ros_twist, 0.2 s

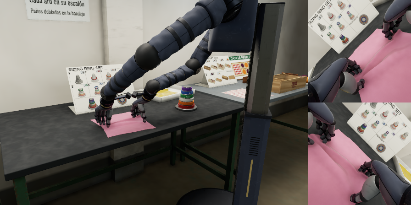R 483 36 14, -1 -2 -100, 87 -49 1, 77, tips 13 1 124, 21 88 125, 4 96 125, -13 90 122, -27 89 109. L 596 184 15, 2 1 -100, -70 71 -1, 23, tips 16 -36 121, 21 -73 125, 4 -75 125, -12 -77 122, -27 -77 109. Base. Camera 15 1132 453, 31 -91 -28, -94 -33 1

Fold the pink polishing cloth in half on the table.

right_twist: {linear: {x: 0.000, y: 0.000, z: 0.000}, angular: {x: 0.00, y: 0.00, z: 0.00}}
right_gripper: {position: 0.075}
right_thumb: {thumb_x: 0.002, thumb_y: -0.006, thumb_z: -0.003}
right_index: {index_x: 0.000, index_y: 0.000, index_z: 0.000}
right_middle: {middle_x: -0.001, middle_y: -0.006, middle_z: 0.001}
right_ring: {ring_x: 0.000, ring_y: 0.000, ring_z: 0.000}
right_little: {little_x: 0.000, little_y: 0.000, little_z: 0.000}
left_twist: {linear: {x: 0.000, y: 0.000, z: 0.000}, angular: {x: 0.00, y: 0.00, z: 0.00}}
left_gripper: {position: 0.027}
left_thumb: {thumb_x: -0.005, thumb_y: 0.027, thumb_z: 0.008}
left_index: {index_x: -0.001, index_y: -0.009, index_z: 0.003}
left_middle: {middle_x: 0.000, middle_y: 0.000, middle_z: 0.000}
left_ring: {ring_x: 0.000, ring_y: 0.011, ring_z: 0.000}
left_little: {little_x: 0.001, little_y: 0.011, little_z: 0.001}
cmd_vel: {linear: {x: 0.000, y: 0.000}, angular: {z: 0.00}}
